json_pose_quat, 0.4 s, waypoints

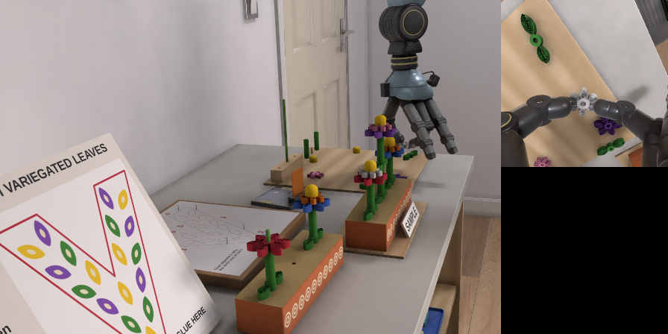R 473 34 67, -5 3 -100, -80 59 5, 26, tips 0 -28 158, 30 111 168, 0 21 161, -30 109 169. Camera 167 1375 442, 46 -84 -29, -89 -46 -7
{"arm": {"position": [0.473, 0.034, 0.067], "rotation": [0.014, 0.451, -0.892, -0.023], "gripper": 0.026, "thumb": [0.000, -0.028, 0.158], "index": [0.030, 0.111, 0.168], "middle": [0.000, 0.021, 0.161], "ring": [-0.030, 0.109, 0.169]}}

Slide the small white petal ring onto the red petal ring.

{"arm": {"position": [0.472, 0.056, 0.169], "rotation": [0.017, 0.456, -0.889, -0.029], "gripper": 0.011, "thumb": [0.000, -0.024, 0.156], "index": [0.030, 0.108, 0.170], "middle": [0.000, 0.016, 0.158], "ring": [-0.030, 0.100, 0.173]}}
